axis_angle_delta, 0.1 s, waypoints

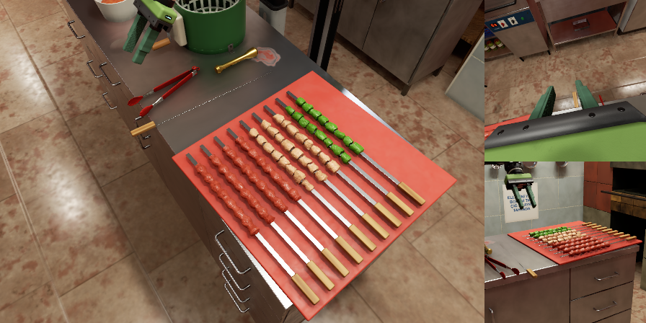R 139 -883 295, 1 -68 -73, -100 0 0, 44. Camera 889 -1061 888, -46 31 -83, 57 82 -1

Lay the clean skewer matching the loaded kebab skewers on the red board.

position: -1.3 -0.5 0.1; rotation: -0.22 0.22 -0.95 2.0
